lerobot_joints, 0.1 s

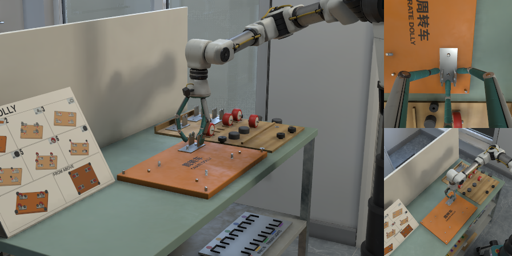R joints 42 71 -60 110 71 -77 110, 490 -419 43, 5 4 -100, 28 -96 -2, 39, tips 0 -32 199, 27 17 200, -13 7 195. Torso joints 469. Base. Camera 1031 1456 636, -26 -93 -27, -96 27 0
{"j1.pos": 42.4, "j2.pos": 70.6, "j3.pos": -59.7, "j4.pos": 110.0, "j5.pos": 70.7, "j6.pos": -77.2, "j7.pos": 110.5, "grip.pos": 23, "thumb_x.pos": 0.0, "thumb_y.pos": -31.5, "thumb_z.pos": 199.2, "index_x.pos": 27.3, "index_y.pos": 17.4, "index_z.pos": 199.6, "middle_x.pos": -12.6, "middle_y.pos": 7.2, "middle_z.pos": 195.2, "t1.pos": 469.1, "forward.pos": 0.0, "left.pos": 0.0, "turn_left.pos": 0.0}

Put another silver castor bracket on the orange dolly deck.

{"j1.pos": 42.4, "j2.pos": 70.6, "j3.pos": -59.7, "j4.pos": 109.9, "j5.pos": 70.7, "j6.pos": -77.2, "j7.pos": 110.5, "grip.pos": 30, "thumb_x.pos": 0.0, "thumb_y.pos": -33.8, "thumb_z.pos": 199.1, "index_x.pos": 29.3, "index_y.pos": 17.4, "index_z.pos": 199.6, "middle_x.pos": -27.6, "middle_y.pos": 16.2, "middle_z.pos": 199.2, "t1.pos": 469.1, "forward.pos": 0.0, "left.pos": -0.1, "turn_left.pos": 0.0}
